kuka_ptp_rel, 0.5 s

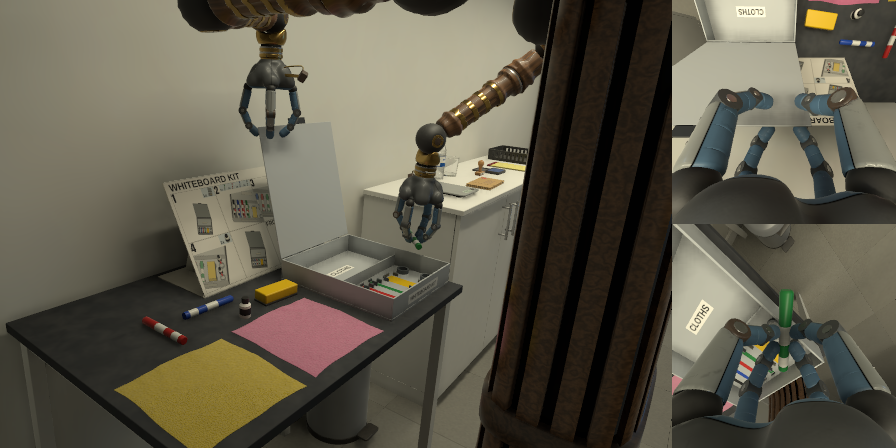R joints 83 89 -136 125 55 -52 -124, 413 -446 111, 7 0 -100, -100 1 -7, 21, tips 0 -20 178, 22 2 178, 2 20 178, -19 -2 178. L joints -2 86 -85 65 84 -93 22, 733 -178 393, 0 0 -100, -71 70 0, 50, tips 0 35 179, 34 0 179, 0 -35 179, -35 0 179. Torso joints 530. Base. Camera -204 799 560, 56 -78 -30, -80 -60 6

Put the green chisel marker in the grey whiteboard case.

R: PTP_REL {A1 -6.38, A2 -1.97, A3 -2.32, A4 5.64, A5 -7.91, A6 -3.93, A7 -6.22}
R: GRIP(6.2)
L: PTP_REL {A1 -0.02, A2 0.01, A3 0.01, A4 -0.10, A5 0.02, A6 -0.01, A7 -0.08}
L: GRIP(49.5)
